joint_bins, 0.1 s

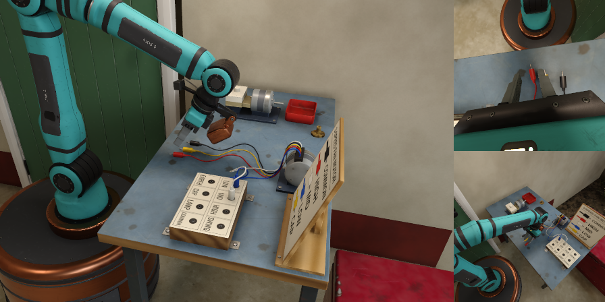R joints 0 -5 118 -5 97 -8, 467 -16 68, -51 -8 -86, -16 99 0, 34. Camera 870 -898 650, -24 80 -54, 95 30 2

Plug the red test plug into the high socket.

128 128 129 128 127 128 78
